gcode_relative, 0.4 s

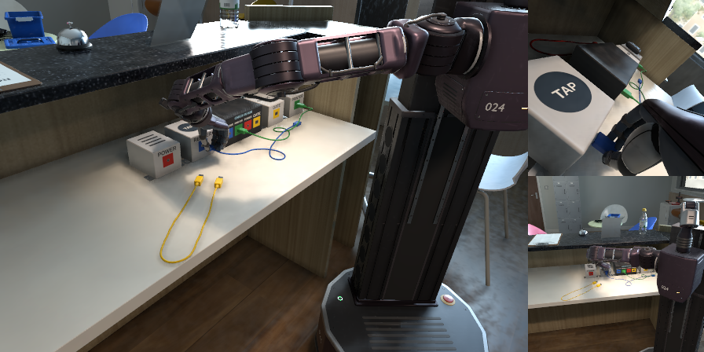R -101 -611 798, -11 -4 -99, -77 63 6, 10, tips 11 27 104, 17 52 106, 3 47 105, -11 45 103, -23 43 92. Base. Camera 830 -510 1257, -86 4 -51, 2 100 4

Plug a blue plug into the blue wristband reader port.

G91 G1 X-5.9 Y-10.5 Z-0.1 A0.0 B0.0 C0.0 S0.3
